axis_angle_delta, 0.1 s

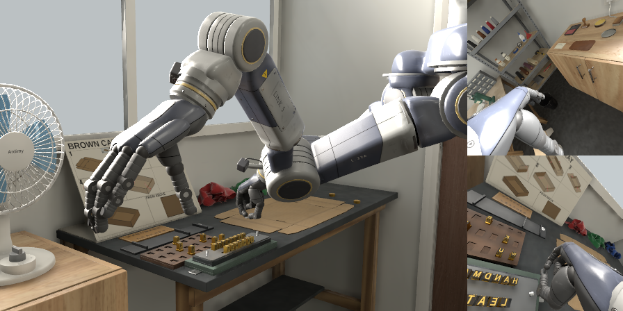R 473 -235 66, 1 0 -100, 68 -74 1, 4, tips 18 33 106, 18 60 108, 6 45 64, -10 42 57, -22 41 52. L 522 456 263, 0 0 -100, -77 -64 0, 96, tips 15 12 123, 21 -106 124, 4 -106 125, -13 -107 122, -28 -104 102. Base. Camera 337 976 406, 15 -98 -13, -99 -15 1

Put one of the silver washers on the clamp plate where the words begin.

right position: -2.2 1.7 -0.2; rotation: 0.23 0.23 0.94 1.6; gripper: 0.0; thumb: 0.0 0.2 -0.2; index: 0.1 -0.4 -0.2; middle: 0.0 0.0 0.0; ring: 0.0 0.0 0.0; little: 0.0 0.0 0.1
left position: 0.0 0.0 0.0
